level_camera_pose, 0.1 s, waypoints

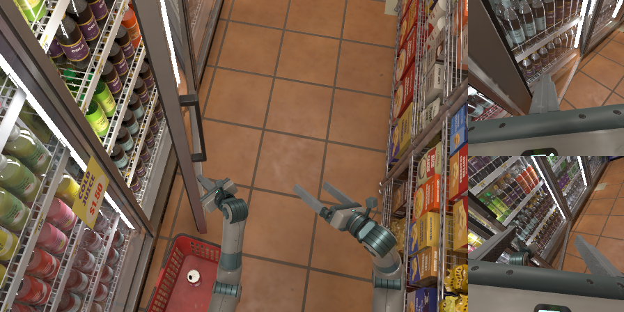R 238 1313 474, -58 38 72, 75 60 28, 128. L -125 1612 618, -50 57 65, 77 -5 63, 0. Camera 2247, 0 91 40, 100 0 0
R559828368442538572575560528128 L469903405450557565577495563000

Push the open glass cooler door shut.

R559828368442538572575559529128 L450903403445557561572495570000
